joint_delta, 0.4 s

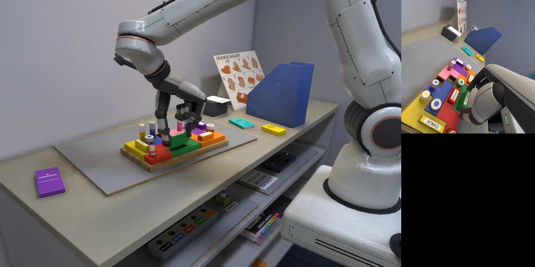R joints -28 21 99 -61 105 105, 529 121 840, 0 0 -100, -21 -98 0, 33, tips 21 29 177, 21 104 178, 9 64 89, -14 60 80, -31 60 72. Torso joints 359. Base. Camera 13 748 1158, 53 -76 -36, -81 -58 3

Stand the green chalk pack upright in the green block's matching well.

R501499507508487508485t501513498i501487498m500499501r499500501l501500500 B500500500
